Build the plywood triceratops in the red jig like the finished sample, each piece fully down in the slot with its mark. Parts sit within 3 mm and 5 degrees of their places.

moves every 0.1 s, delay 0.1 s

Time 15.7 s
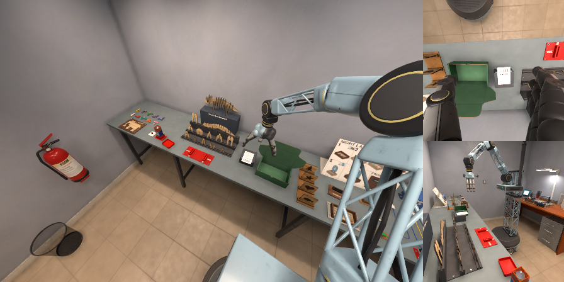C545 R575662396499600500416500555152t500408676i530590678m500590678r470590678e588531299

hold
B500500502
B500500509
B500500518
B500500528
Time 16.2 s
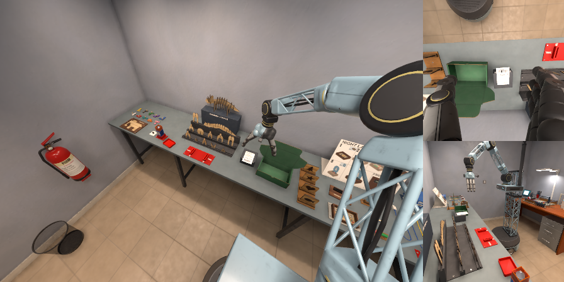C545 R574662396499600500416499555152t500408676i530590678m500590678r470590678e588531299

R498500500 B500500536
B500500544
B500500552
R499500500 B500500559
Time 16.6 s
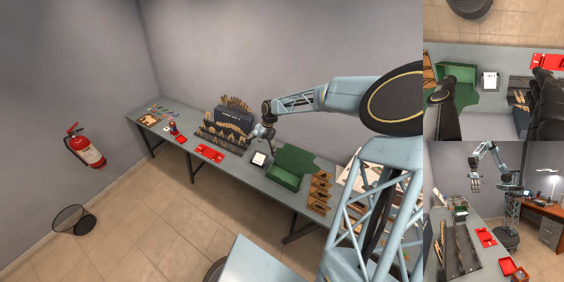C545 R574662396499600500416499555152t500408676i530590678m500590678r470590678e589531299

B500500566
R499499500 B500500571
B500500575
B500500578
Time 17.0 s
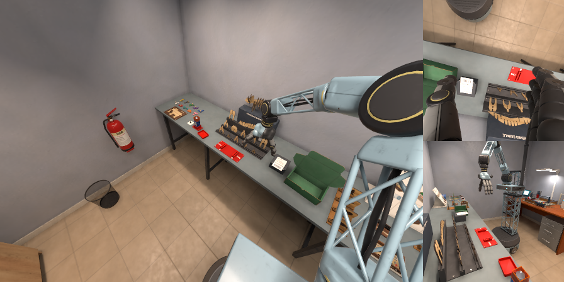C545 R574661396499600500416500555152t500408676i530590678m500590678r470590678e590531298

R499500499 B500500581
B500500583
B500500583
B500500581
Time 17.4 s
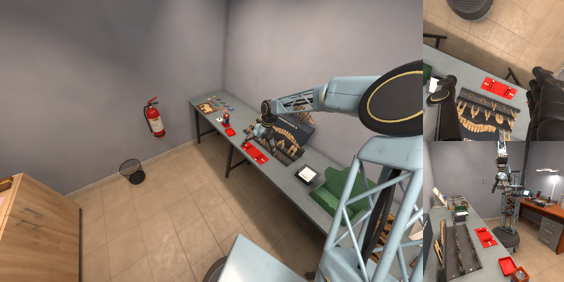C545 R574662396499600500416500555152t500408676i530590678m500590678r470590678e590531298

B500500579
R501500500 B500500576
B500500573
B500500568
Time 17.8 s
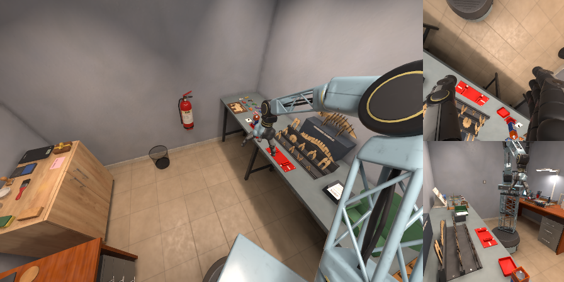C545 R574662396500600500416500555152t500408676i530590678m500590678r470590678e590531298

B500500562
B500500554
B500500547
R502500499 B500500539
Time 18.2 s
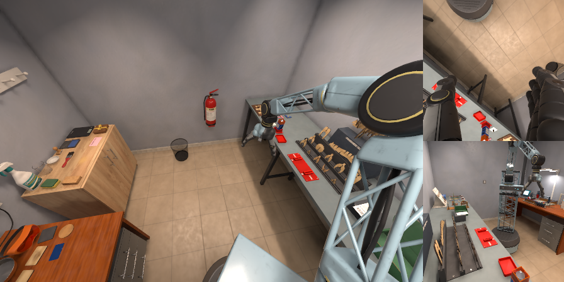C545 R574662396500600500416500555152t500408676i530590678m500590678r470590678e587531299

B500500531
B500500522
R501499500 B500500512
R502499500 B503500507
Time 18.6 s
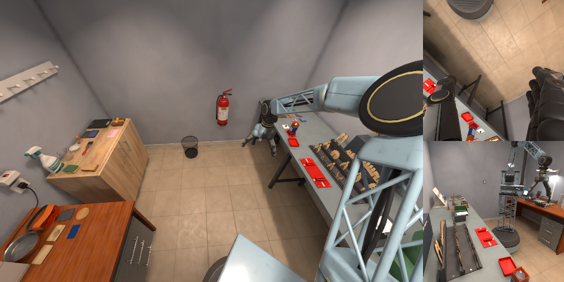C545 R574662396500600500416500555152t500408676i530590678m500590678r470590678e588531299

B514500511
B529501523
R500502503 B544501535
R499502503 B554502542
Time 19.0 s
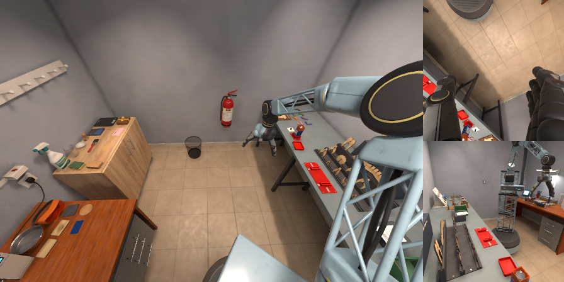C545 R575661396499600500416499555152t500408676i530590678m500590678r470590678e588530297

B558502546
R499500499 B555502545
R499500499 B547502537
B534501527
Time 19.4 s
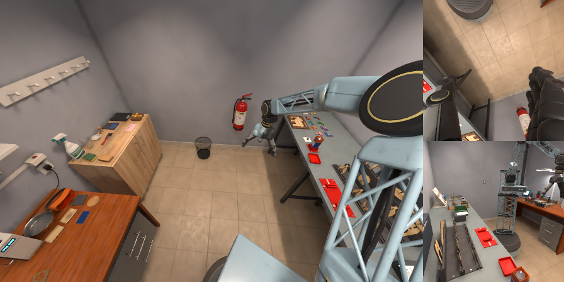C545 R574662396499600500416500555152t500408676i530590678m500590678r470590678e587531296

B518500513
R502499498 B510500499
B515500487
B529500476
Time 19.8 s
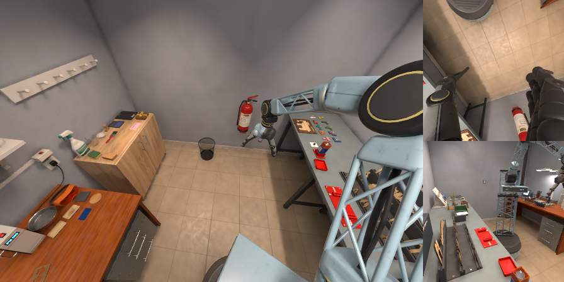C545 R575661396500600500416500555152t500408676i530590678m500590678r470590678e588531300

B542499465
R503501502 B553498456
B560497450
B565497448
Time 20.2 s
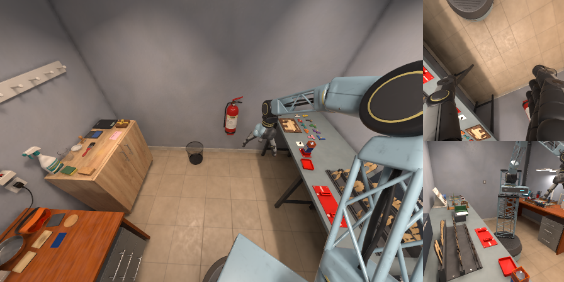C545 R575661396500600500416500555152t500408676i530590678m500590678r470590678e588531299

R501501500 B567497448
B565497449
B560497452
B552498458
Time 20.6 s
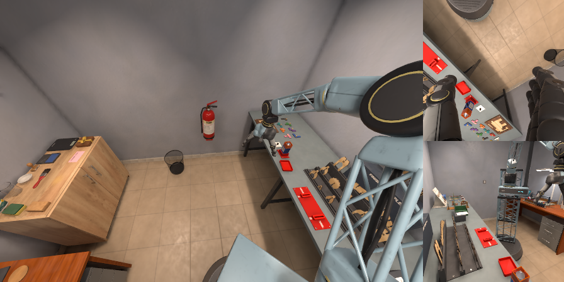C545 R575662396499600500416500555152t500408676i530590678m500590678r470590678e588531299

B542499467
B529499477
R498499499 B515500487
hold
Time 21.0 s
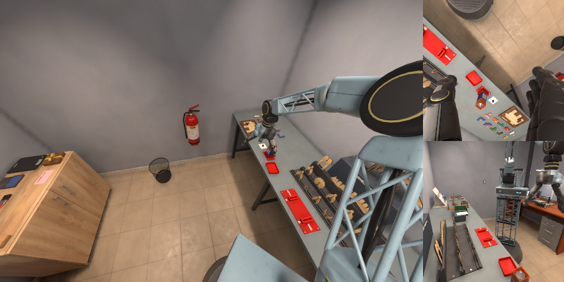C545 R575662396499600500416499555152t500408676i530590678m500590678r470590678e587531298

R497499498
R498499499
hold
hold
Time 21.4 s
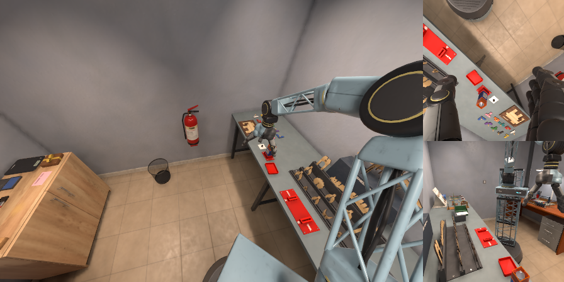C545 R574662396499600500416500555152t500408676i530590678m500590678r470590678e588531299

hold
hold
Ri500504499r500504499
Ri500514494r500514494
Ri500522488r500522488
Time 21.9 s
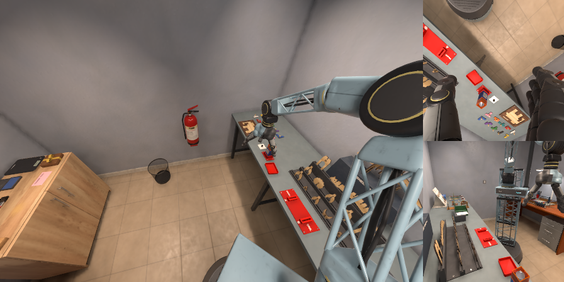C545 R574662396499600500416500555152t500408676i530593677m500590678r470593677e588531299

Ri500522487r500522487
Ri500516489r500516489
Ri500513490r500513490
Ri500506495r500506495
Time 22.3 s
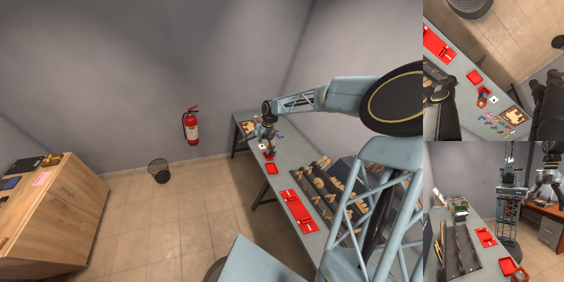C545 R574661396499600500416500555152t500407676i530617664m500590678r470617664e588531299

Ri500509492r500509492
Rt500501500i500505495r500505495
R502494500t500504500m500496500
R505487500t500507500m500493500
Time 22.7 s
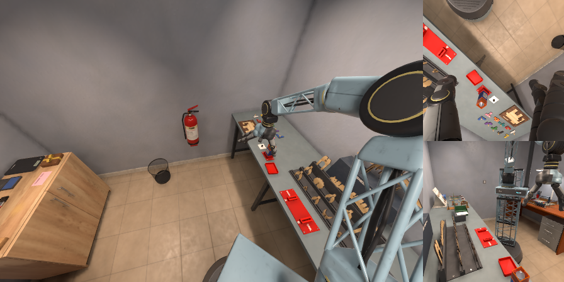C545 R574661396499600500416500555152t500407676i530622659m500590678r470622659e588531299

R518487501500503500500t500510500m500490500
R534494501501506499500t500511500m500490500
R548502502501508499500t500510500m500489500
R554507502501509499500t500508499m500489499
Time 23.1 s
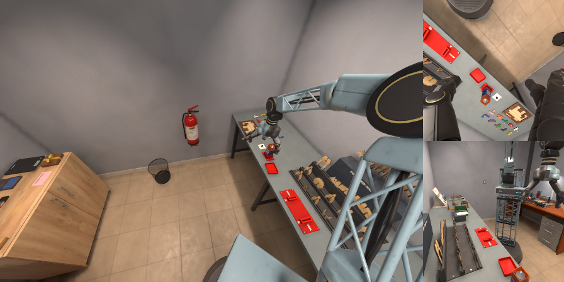C545 R582658396500600500419500558138t500418676i530619662m500579679r470620662e590529297

R556510502501509499500t500506499m500490499
R556513503501509499500t500506499m500490499
R556513503502509499500t500506500m500490500
R556514503502509498500t500508500m500489500
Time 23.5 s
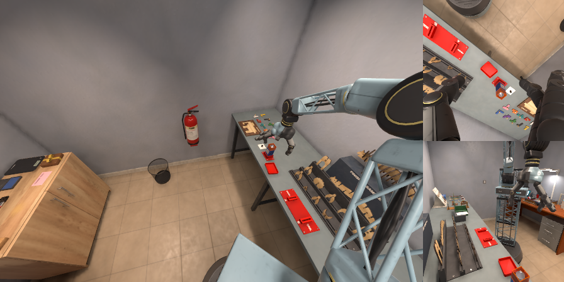C545 R604661398501600502427500568116t500427676i530619662m500566678r470619662e597532298

R556513502502509498500t500509500m500494501
R555513503501510498500t500509500m500495500
R556514503501510498500t500509500
R556514503501509498500t500505500m500499500
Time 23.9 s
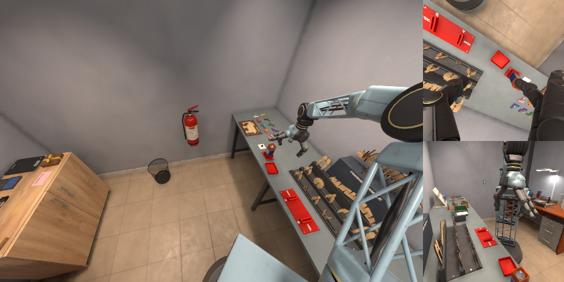C545 R626667399503600503436499577098t500435676i530619662m500557678r470619662e605538300

R556513502502509499500t500505500i500504497m500486499r500504497
R555513502502509499500t500498500i500505495m500499500r500505495
R555513503502509498500t500501500
R555514503502510498500t500503500i500503497
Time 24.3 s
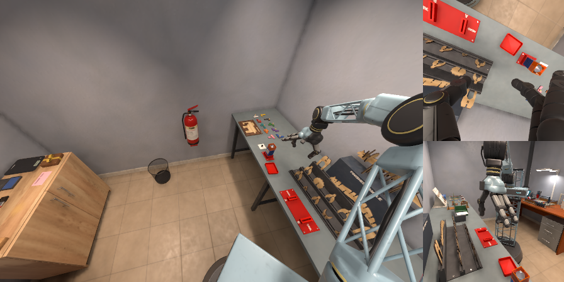C545 R649672400505600504447499585085t500440676i530622660m500549678r470622660e614545303

R555514503502510498500
R556514502502509498500
R556514503501509498500
R554515504501509498500
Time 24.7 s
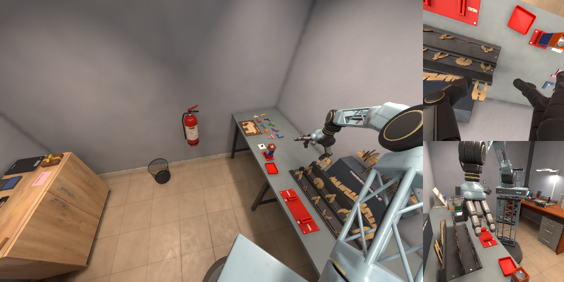C545 R675679402507600505461498592088t500442676i530625657m500554678r470624657e626558307

R554516503502509498500
R554518502502509498500
R547518502502508498500
R538520503501507498500
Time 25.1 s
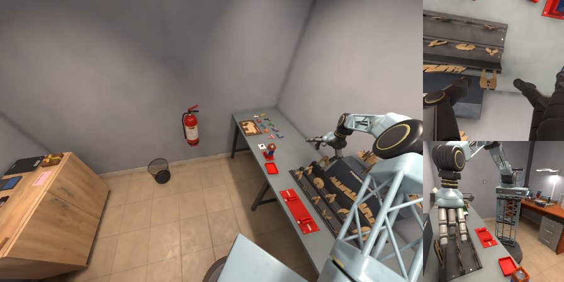C545 R695685403509599506472497596088t500443676i530625657m500554678r470624657e633569310

R524517502501505499500
R513514501
R505509501
hold
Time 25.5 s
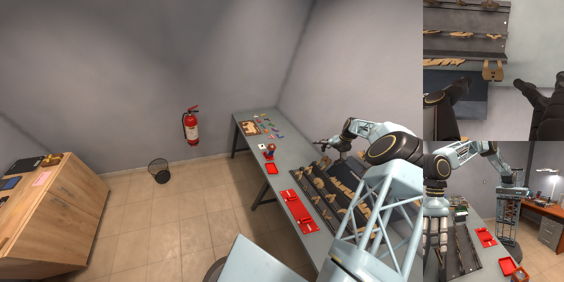C545 R706692404510599506479497598088t500443676i530625657m500554678r470624657e638580312

hold
hold
hold
hold
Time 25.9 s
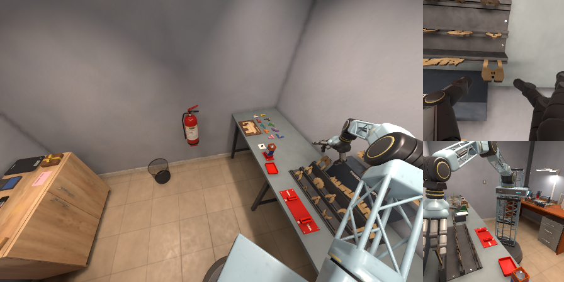C545 R707693404511599506479496598088t500443676i530625657m500554678r470624657e638580312

R500507500t500502500m500497500
R501514500501500500500t500505500m500495500
R501519500m500495500
R501518500t500505500m500495500
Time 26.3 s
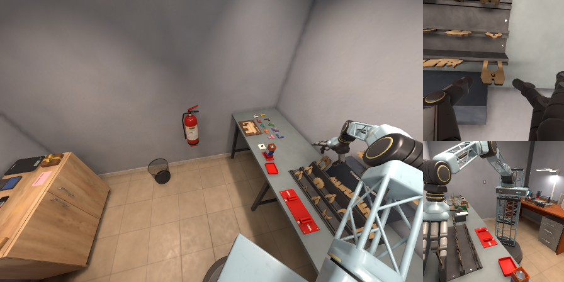C545 R707698404511599507479496598081t500446676i530625657m500550678r470624657e639582313

R500515500500499499500t500505500m500495500
R500512500t500505500m500495500
R500507500t500505500m500495500
R500503500t500505500m500495500
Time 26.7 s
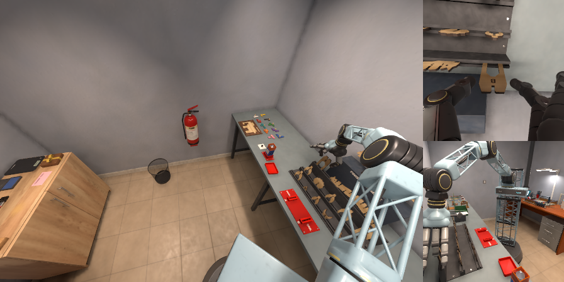C545 R707703404511599507478496597072t500450676i530625657m500546678r470624657e639585313

R500501500t500505500m500495500
Rt500505500m500495500
Rt500505500m500495500
Rt500505500m500495500
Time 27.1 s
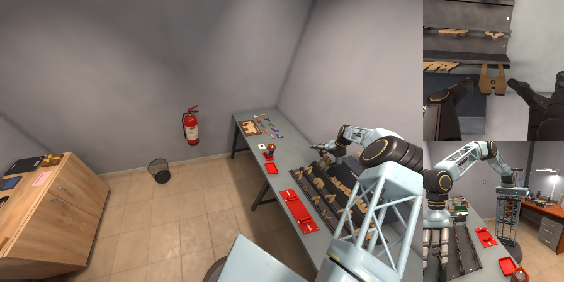C545 R707703404512599507478496597062t500455676i530625657m500540678r470624657e639585314

Rt500505500m500495500
Rt500501500m500499500
Rt500511498i500496503m500484496r500498502
Rt500521495i500493506m500468490r500495504
Rt500529491i500493506m500458484r500493506
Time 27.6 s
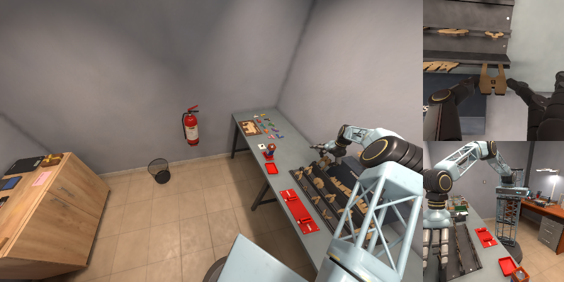C545 R707703404512599507478496597055t500459676i530623658m500537678r470624657e639585314

Ri500492506r500492506
Rt500529491i500492506m500458484r500492506
Ri500492506r500492506
R500498500i500492505r500492505
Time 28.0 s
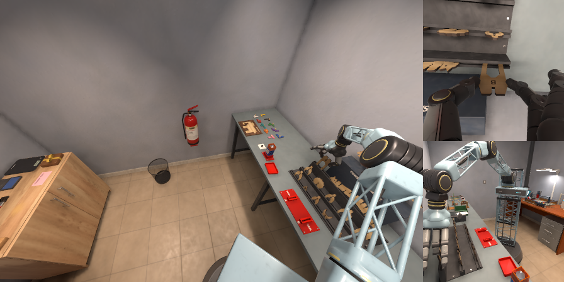C545 R707703404512599507478496597053t500460675i530613666m500536677r470614665e639585314

R500491500i500492505r500492505
R499482498500499500500i500492505r500492505
R494474491501494500500i500492505r500492504
R488472481501488500500i500492504r500492504
